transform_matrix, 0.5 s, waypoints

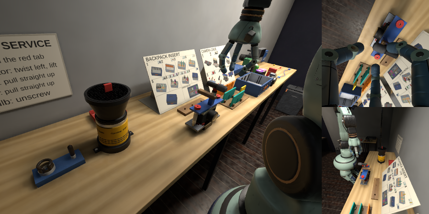R 235 -266 1124, 1 1 -100, 100 -3 1, 46, tips 0 -31 147, 27 15 147, -27 16 147. Base. Camera 35 284 1278, 59 -60 -53, -68 -73 7
matrix: 0.034 0.999 0.008 0.235 0.999 -0.034 0.009 -0.266 0.009 0.008 -1.000 1.124; gripper: 0.046; thumb: 0.000 -0.031 0.147; index: 0.027 0.015 0.147; middle: -0.027 0.016 0.147
base: 0.000 0.000 0.000

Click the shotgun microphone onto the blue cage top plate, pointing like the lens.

matrix: 0.034 0.999 0.004 0.216 0.999 -0.034 0.014 -0.246 0.014 0.003 -1.000 1.140; middle: -0.026 0.016 0.147
